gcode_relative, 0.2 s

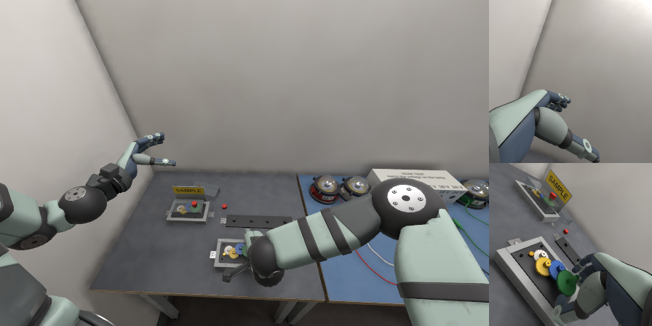R 378 84 42, 3 9 -100, 93 36 6, 29, tips 13 10 91, 13 68 91, 5 37 62, -8 34 55. L 445 332 336, 75 -62 -22, -66 -70 -26, 81, tips 13 10 103, 18 -89 104, 3 -89 105, -11 -90 102. Base. Camera 134 26 629, 72 21 -66, 28 -96 0

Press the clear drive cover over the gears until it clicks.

T1 G91 G1 X0.0 Y-0.3 Z12.7 A0.0 B-0.2 C0.0 S29.7
T2 G91 G1 X17.4 Y-1.4 Z-12.0 A2.2 B-1.3 C-0.5 S80.6
